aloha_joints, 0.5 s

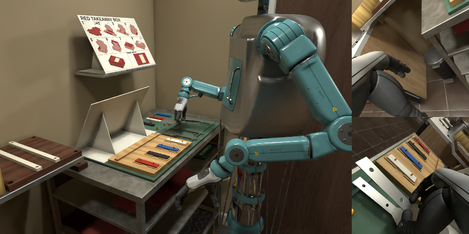R joints -8 13 23 106 51 -93 -73, 309 -313 946, -1 -1 -100, 49 87 -1, 6, tips 18 31 106, 18 61 108, 7 43 68. L joints -34 29 2 118 15 -44 17, 270 330 904, 0 0 -100, -100 0 0, 96, tips 15 12 123, 21 -106 124, 4 -106 125. Torso joints 500. Base. Camera 347 1008 1432, -1 -95 -32, -100 1 0
[-0.600, 0.513, 0.035, 2.063, 0.258, -0.775, 0.298, 1.00, 0.015, 0.012, 0.123, 0.021, -0.106, 0.124, 0.004, -0.106, 0.125, -0.134, 0.223, 0.394, 1.859, 0.893, -1.625, -1.277, 0.07, 0.018, 0.031, 0.106, 0.018, 0.061, 0.108, 0.007, 0.043, 0.068, 0.500, 0.000, 0.000, 0.000]

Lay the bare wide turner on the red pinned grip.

[-0.601, 0.513, 0.035, 2.063, 0.259, -0.774, 0.298, 1.00, 0.015, 0.012, 0.123, 0.021, -0.106, 0.124, 0.004, -0.106, 0.125, 0.025, 0.215, 0.011, 1.800, 0.758, -1.442, -0.991, 0.03, 0.018, 0.032, 0.105, 0.019, 0.058, 0.106, 0.007, 0.043, 0.068, 0.500, 0.000, 0.000, 0.000]
